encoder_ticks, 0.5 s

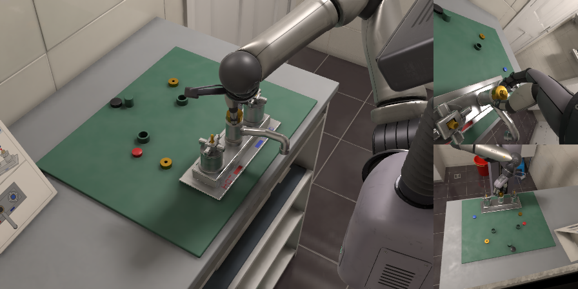R joints 148 45 49 125 -81 -103 136, 398 -196 120, -1 0 -100, 26 -97 0, 26, tips 12 19 104, 21 58 105, 5 58 105, -8 36 47. Torso joints 611. Camera 148 544 815, 26 -66 -71, -93 -37 1
3730,2564,2608,3466,1128,879,3593,26,12,19,104,21,58,105,5,58,105,-8,36,47,611

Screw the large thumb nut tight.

3741,2516,2574,3429,1187,880,3672,12,14,37,99,19,50,103,5,49,102,-8,35,48,612
